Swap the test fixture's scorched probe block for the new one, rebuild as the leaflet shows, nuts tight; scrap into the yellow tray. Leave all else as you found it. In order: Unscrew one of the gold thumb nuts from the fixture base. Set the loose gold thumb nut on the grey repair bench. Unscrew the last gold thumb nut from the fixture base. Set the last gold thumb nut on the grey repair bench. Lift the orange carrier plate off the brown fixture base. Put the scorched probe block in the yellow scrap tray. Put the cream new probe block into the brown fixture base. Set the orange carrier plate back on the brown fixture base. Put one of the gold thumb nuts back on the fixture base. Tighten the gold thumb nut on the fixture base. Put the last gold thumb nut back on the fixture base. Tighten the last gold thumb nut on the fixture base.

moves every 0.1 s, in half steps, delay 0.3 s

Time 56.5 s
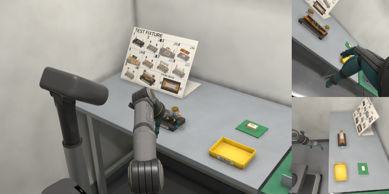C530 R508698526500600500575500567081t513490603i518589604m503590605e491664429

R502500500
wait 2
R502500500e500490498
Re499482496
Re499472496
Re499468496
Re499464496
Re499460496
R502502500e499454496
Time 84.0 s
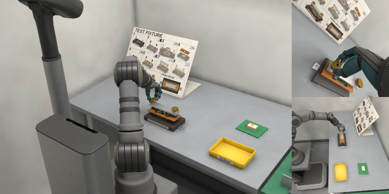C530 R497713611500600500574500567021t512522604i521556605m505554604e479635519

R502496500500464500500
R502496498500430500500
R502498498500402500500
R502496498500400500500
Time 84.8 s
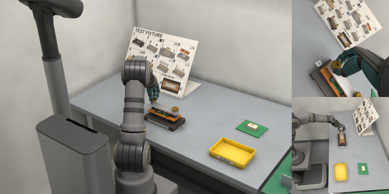C530 R498713610500600499538501592021t513523605i521557605m506555605e487632515

R525462519
R550470542
R573484562
R585520574
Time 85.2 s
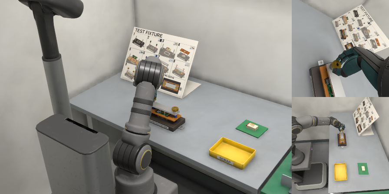C530 R498710611500600500504500600021t513522605i521557605m506555605e498633513

R585554572
R566588559
R546608543
R527606529
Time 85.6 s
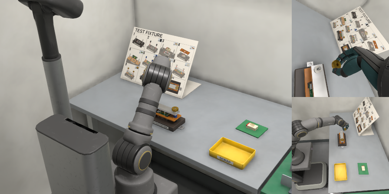C530 R509709621500600499502501600021t513522605i521557605m506555605e505643521

R516594517
R510570510
R505552505
R502536502
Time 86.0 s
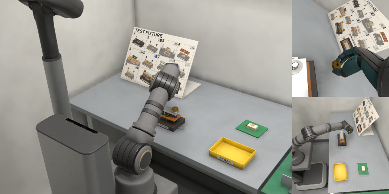C530 R516723627500600499502501600021t513522605i521557605m506555605e508652527

R502526500t502515496i498491498m499492497
Rt501506499i499497499m500497499
Rt500499500i500501500m500501500
hold
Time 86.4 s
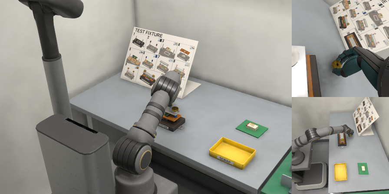C530 R517733629500600500502500600021t513522605i521557605m506555605e509658530

Rt500499500i500502500m500502500
Rt500498500i500502500m500502500
Rt500495500i500505500m500506500
Rt499492500i500507500m500509500
Rt499494500i500505500m500507500
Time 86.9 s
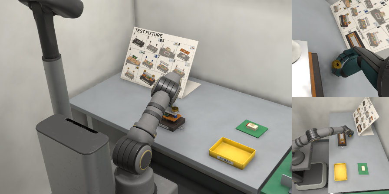C530 R517735629500600500502500600026t513520605i521559605m506557605e509658530

hold
Ri499500500
hold
hold
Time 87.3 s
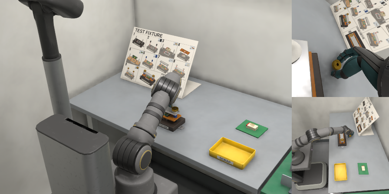C530 R517735629500600500502500600040t513513605i521566605m506565605e509658531

hold
R500486498
R500468498
R497444495500508500500
R494428491500516500500e480456482
R491422488500528500500
R491424486500538500500
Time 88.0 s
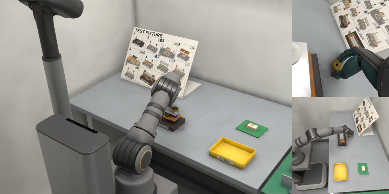C530 R517733629500600500502500600040t513513605i520565605m506565605e509658530

R491430486500544500500
R492436483500548500500
R493442479500548500500
R496448474500548500500
